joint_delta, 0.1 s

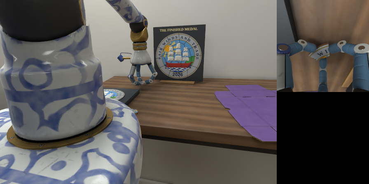R joints -26 57 -36 80 36 55 9, 610 37 23, -1 -1 -100, 88 -47 0, 29, tips 0 -24 132, 19 11 131, -19 11 132. Torso joints 539. Base. Camera -176 -211 246, 90 31 -30, 31 -95 -5

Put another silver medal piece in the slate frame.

R422460452565527501674485t500505498i496497497m505495497 B500500500
